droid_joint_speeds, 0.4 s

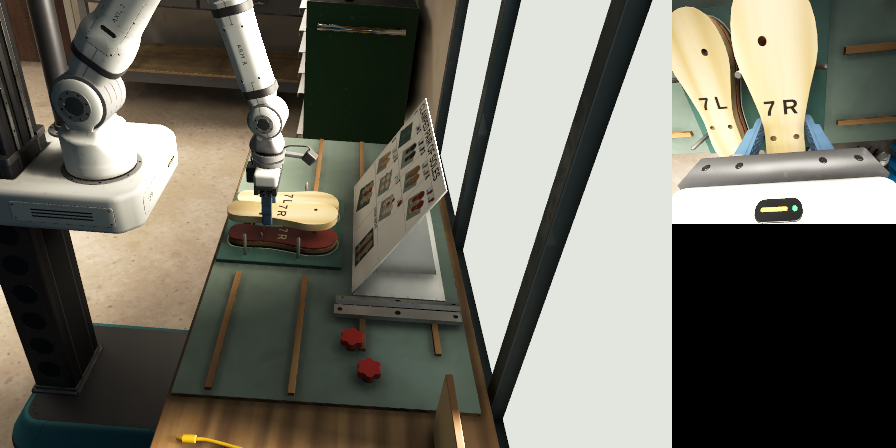R joints 5 27 135 1 17 -6, 424 -28 98, 0 0 -100, 1 -100 0, 55. Torso joints 536. Base. Camera 578 -1077 811, -1 82 -57, 100 5 6

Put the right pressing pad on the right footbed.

[0.03, 0.11, 0.00, 0.00, -0.10, -0.04, 0.58, 0.000, 0.000, 0.000, 0.000]
